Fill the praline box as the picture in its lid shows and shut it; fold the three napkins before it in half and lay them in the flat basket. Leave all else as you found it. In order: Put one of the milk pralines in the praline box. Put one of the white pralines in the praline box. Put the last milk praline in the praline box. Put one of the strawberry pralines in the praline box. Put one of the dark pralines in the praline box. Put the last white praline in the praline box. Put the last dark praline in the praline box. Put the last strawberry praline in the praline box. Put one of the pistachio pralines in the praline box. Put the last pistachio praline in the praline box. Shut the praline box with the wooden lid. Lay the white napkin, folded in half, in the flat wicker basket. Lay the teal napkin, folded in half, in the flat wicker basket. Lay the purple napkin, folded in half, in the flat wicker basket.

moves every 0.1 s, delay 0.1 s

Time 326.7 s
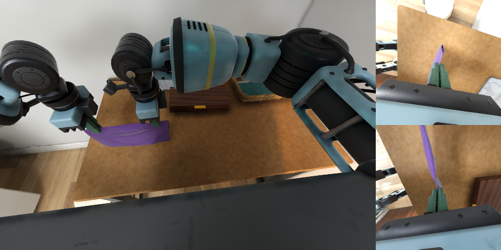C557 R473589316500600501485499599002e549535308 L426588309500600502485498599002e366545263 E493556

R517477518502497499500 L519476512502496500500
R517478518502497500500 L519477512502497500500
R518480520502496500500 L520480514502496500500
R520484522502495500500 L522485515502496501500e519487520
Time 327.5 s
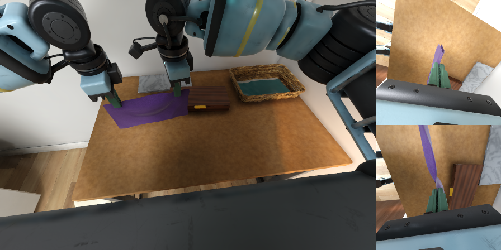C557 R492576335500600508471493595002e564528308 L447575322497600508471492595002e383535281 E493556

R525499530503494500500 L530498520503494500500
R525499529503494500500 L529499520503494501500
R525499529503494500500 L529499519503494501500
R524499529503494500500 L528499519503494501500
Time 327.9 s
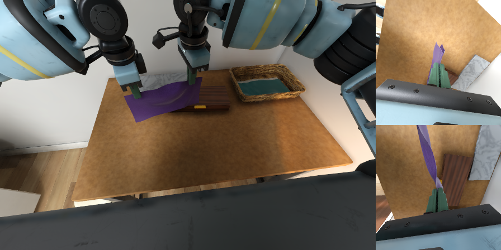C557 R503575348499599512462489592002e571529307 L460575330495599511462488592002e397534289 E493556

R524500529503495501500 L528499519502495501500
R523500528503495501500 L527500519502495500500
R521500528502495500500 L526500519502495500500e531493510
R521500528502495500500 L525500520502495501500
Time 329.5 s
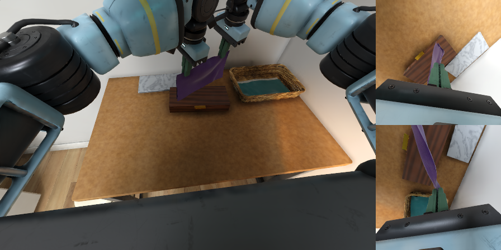C557 R533575383494598520443480579002e574531307 L494575356488598517443479580002e444531296 E493556

hold
hold
hold
hold
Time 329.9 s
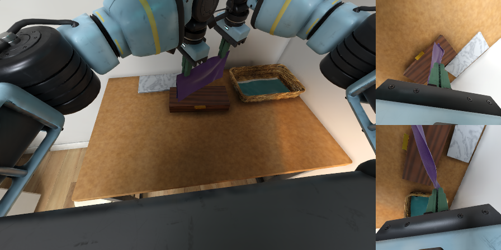C557 R533575383494598520443480580002e575531307 L494575356488598517443479580002e444531296 E493556

hold
B502500497
B508500488
B517501474
B526501460
B534501448
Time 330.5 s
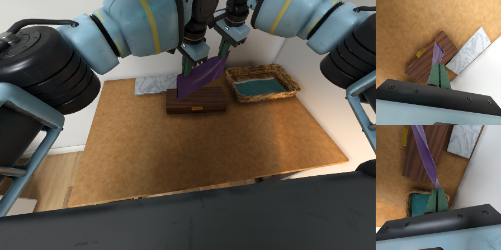C557 R533575384495598521443480580002e576531308 L494574356488598517443479580002e446531299 E493556

B540501439
B543500432
B546500428
B546500428
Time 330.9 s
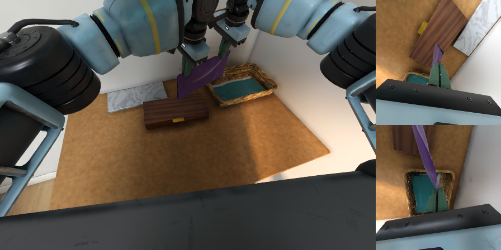C557 R533575383495598520443480580002e577531307 L494575356488598517443479580002e447531300 E493556

B544500431
B540500437
B535500445
B528501456
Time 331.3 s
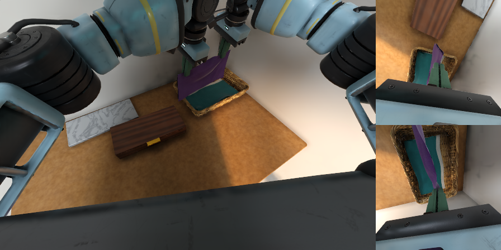C557 R533575383494598520443480580002e576531307 L494575356488598517443479580002e446530298 E493556

B520501468
B511500483
hold
hold
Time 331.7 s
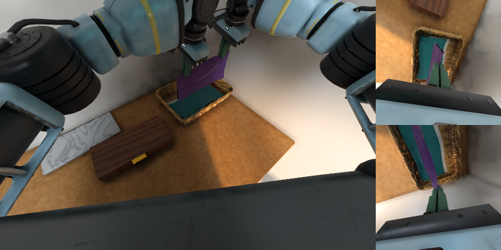C557 R532575383494598520443480579002e574531306 L494575356488598517443479580002e444530295 E493556

hold
hold
hold
hold
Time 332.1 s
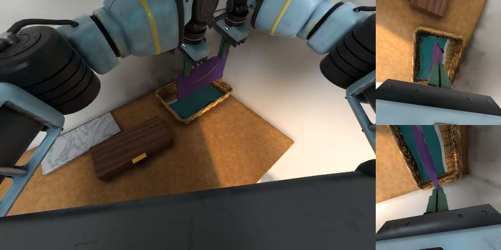C557 R533575383495598520443480579002e575531307 L494575356488598517443479580002e444531296 E493556

hold
hold
hold
hold
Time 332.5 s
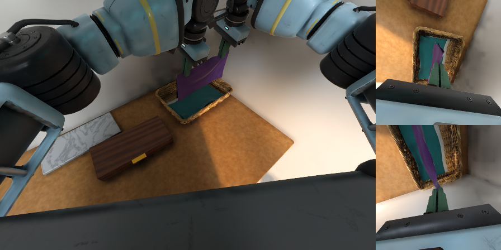C557 R533575383494598520443480579002e575531307 L494575356488598517443479580002e444531296 E493556

hold
R497501503501500501500 L497501503501500501500
R492502508503500502500 L492502508503500502500
R485505515505500504500 L486505515505500503500
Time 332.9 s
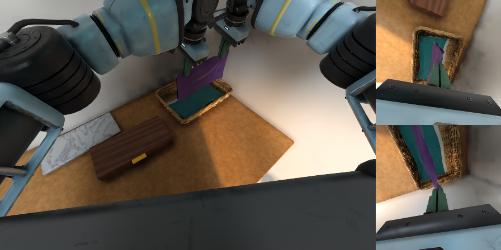C557 R532576384494597521443479579002e573532307 L493575357487597518443478579002e444531296 E493556

R479507520507500506500 L480507520507500505500
R477508523508500506500 L477508523508500506500
R477508524509500506500 L478508524508500506500
R481512521508501506500 L482512521507500505500
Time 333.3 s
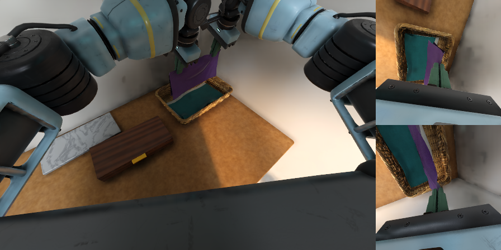C557 R523579394486594531445466576002e565535308 L485578366480594528445466576002e442532296 E493556

R485516517506501505500 L486516517506500505500
R488519515505500504500 L489519514505500504500
R490521513505500503500 L491521512505500503500
R493520509504500503500 L493520509504500502500
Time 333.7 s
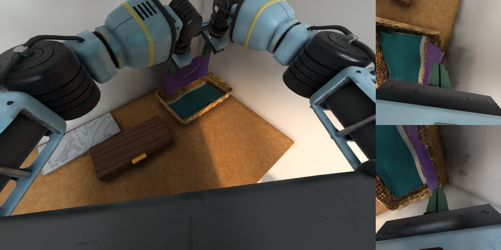C557 R517586401480589540448456573002e558540309 L479586373474590536448456573002e442537296 E493556

R497517505 L497518505502500502500
R503514497 L503514497
R508512489499500499500 L509512489499500499500
R512511486498500498500 L510510486498500498500e496501501
